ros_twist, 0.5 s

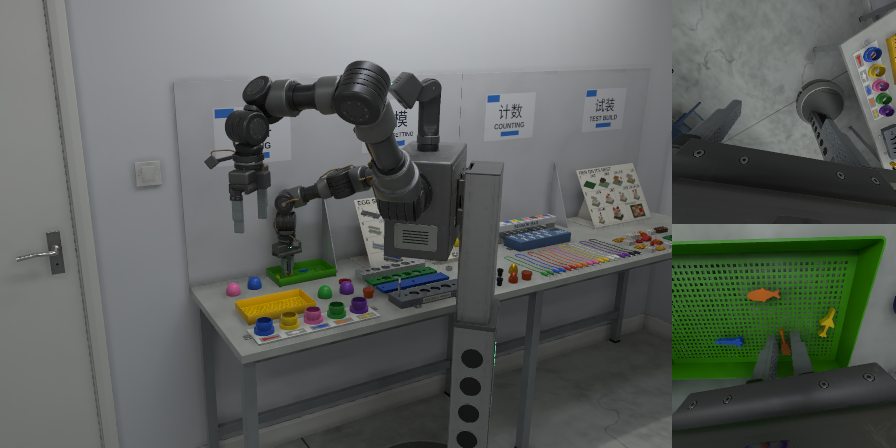R 639 -343 818, 0 0 -100, 53 85 0, 18. L 357 523 1287, 0 0 -100, 0 -100 0, 110. Base. Camera -229 1710 1660, 30 -91 -28, -95 -31 0

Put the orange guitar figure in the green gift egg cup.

right_twist: {linear: {x: 0.000, y: 0.000, z: 0.003}, angular: {x: 0.00, y: 0.00, z: 0.00}}
right_gripper: {position: 0.007}
left_twist: {linear: {x: 0.000, y: 0.000, z: 0.000}, angular: {x: 0.00, y: 0.00, z: 0.00}}
left_gripper: {position: 0.110}
cmd_vel: {linear: {x: 0.000, y: 0.000}, angular: {z: 0.000}}
